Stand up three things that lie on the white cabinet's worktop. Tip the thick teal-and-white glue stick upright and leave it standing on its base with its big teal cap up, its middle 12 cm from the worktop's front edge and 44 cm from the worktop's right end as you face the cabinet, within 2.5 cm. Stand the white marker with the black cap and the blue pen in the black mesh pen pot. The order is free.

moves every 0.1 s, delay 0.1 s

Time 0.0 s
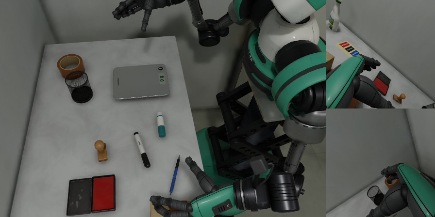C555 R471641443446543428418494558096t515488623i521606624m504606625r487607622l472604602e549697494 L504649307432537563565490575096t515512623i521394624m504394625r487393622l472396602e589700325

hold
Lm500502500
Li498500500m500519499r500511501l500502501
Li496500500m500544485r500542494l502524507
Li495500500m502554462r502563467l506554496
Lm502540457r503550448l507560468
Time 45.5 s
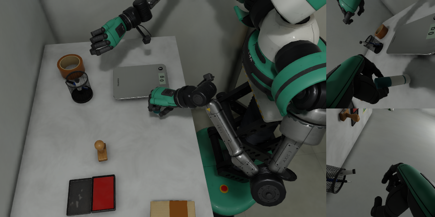C555 R437657428406534492501480402020t517522606i517571608m506544574r490540566l479539559e532638523 L493691385472596493581520445010t516471624i515437625m507455563r490457556l478459551e573696324

L504497513484509507500
L504498513484509507500
L505500513484509507500
L505501512484509507500t502491498
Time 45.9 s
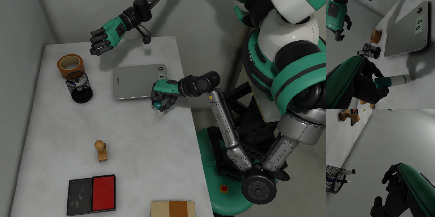C555 R437657428406534492501480402020t517522606i517571608m506544574r490540566l479539559e532638523 L493689390461589476572513432010t516471624i515437625m507455563r490457556l478459551e567694324

L506503512485509507500
L505503510487507506500
L504503508490505504500
L502502505494503503500
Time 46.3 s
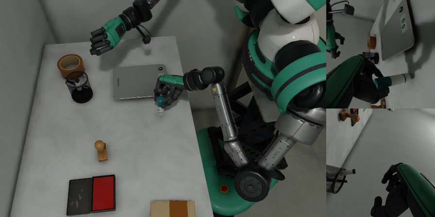C555 R437657428406534492501480402020t517522606i517571608m506544574r490540566l479539559e532638523 L495690394449578463563504422010t517471625i515437625m507455563r490457556l478459551e563692325

L501501502498502501500
hold
hold
hold
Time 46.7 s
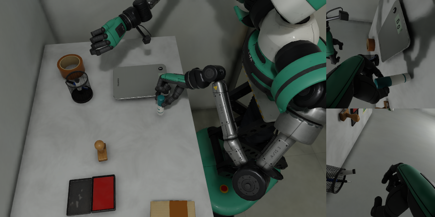C555 R437657428406534492501480402020t517522606i517571608m506544574r490540566l479539559e532638523 L495690395446574461560501420010t517471625i515437625m507455563r490457556l478459551e562692325

L500501500499500499500
L499503501
L498504502498500498500
L498504501498500497500
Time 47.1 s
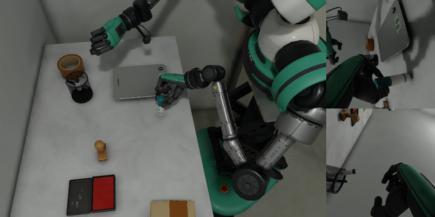C555 R437657428406534492501480402020t517522606i517571608m506544574r490540566l479539559e532638523 L495691395447575460560500420010t517471625i515437625m507455563r490457556l478459551e562692325

L498504501
L499504501t499491498i501508498
L500505500
L501505500
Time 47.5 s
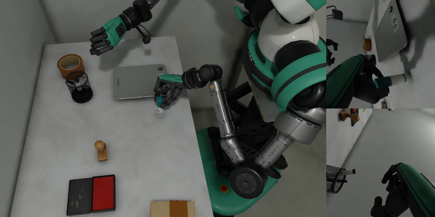C555 R437657428406534492501480402020t517522606i517571608m506544574r490540566l479539559e532638523 L495693396449575459560497420010t517471625i515437625m507455563r490457556l478459551e561692327

L501505500
L500499500t502488497i502512497
hold
hold
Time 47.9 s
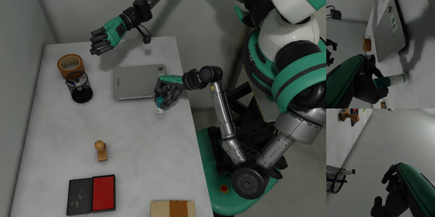C555 R437657428406534492502480402020t517522606i517571608m506544574r490540566l479539559e532638523 L495694396448575459560497420010t515471624i515437625m507455563r490457556l478459551e562692326

hold
hold
hold
Lt501493498i501507498
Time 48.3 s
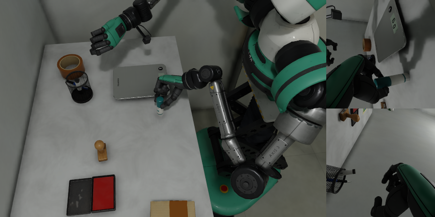C555 R437657428406534492502480402020t517522606i517571608m506544574r490540566l479539559e532638523 L495693396449575459560497420010t516471625i515437626m507455563r490457556l478459551e561692326

L500499500t500499500i500501500
L501498500t500501500i500499500
Lt500501500i500499500
L501498501t500502500i500498500
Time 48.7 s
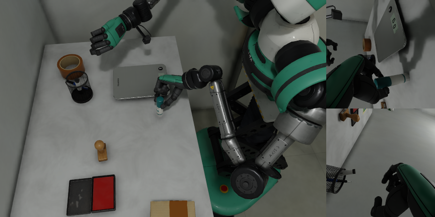C555 R437657428406534492501480402020t517522606i517571608m506544574r490540566l479539559e532638523 L495693396449575459560497420012t516472625i515435626m507455563r490457556l478459551e561692326

L501497501t500502500i500498500
L503492503t500507500i500493500m500501503r500502502l500501502
L506485505t500511500i500488500m500501506r500503504l500501503
L511474508t499510500m500502507r500502507l501503504
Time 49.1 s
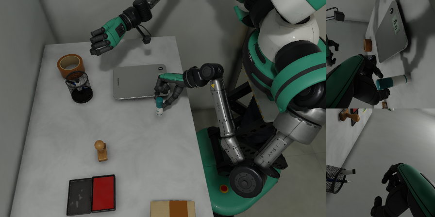C555 R437657428406534492501480402020t517522606i517571608m506544574r490540566l479539559e532638523 L496691396449575459560497420019t516477625i515430626m507456565r490458557l478459552e560692327

L515465510m500500506l501501505
L515460511m500500505r500500504
L513461511l500500503
L509468508r500500502
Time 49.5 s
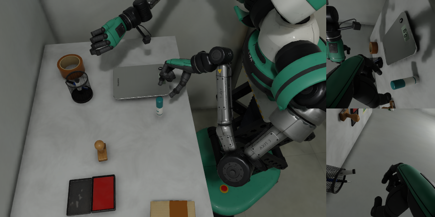C555 R437657428406534492501480402020t517522606i517571608m506544574r490540566l479539559e532638523 L502675401449575459560497420031t515485625i515422626m507457573r490460564l479461558e549689338

L505477504r500500502l500500502
L502488501
hold
hold
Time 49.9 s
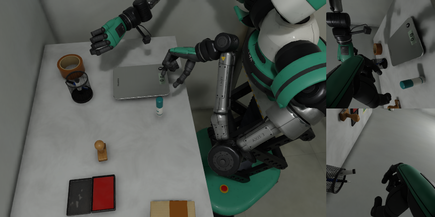C555 R437657428406534492501480402020t517522606i517571608m506544574r490540566l479539559e532638523 L503669402449575459560497420031t515485625i515422626m507457574r490460566l478461560e545687342

hold
hold
hold
hold
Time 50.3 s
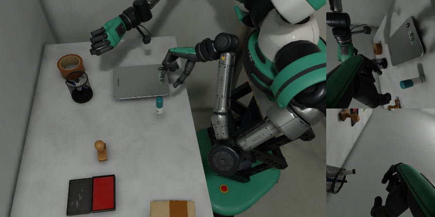C555 R437657428406534492502480402020t517522606i517571608m506544574r490540566l479539559e532638523 L503669402449575459560497420031t515485625i515422626m507457574r490460566l478461560e545687342

hold
hold
hold
hold
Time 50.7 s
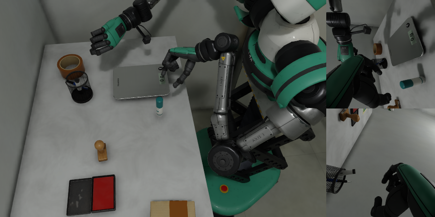C555 R437657428406534492502480402020t517522606i517571608m506544574r490540566l479539559e532638523 L503669402449575459560497420031t515485625i515422626m507457574r490460566l478461560e545687342

done
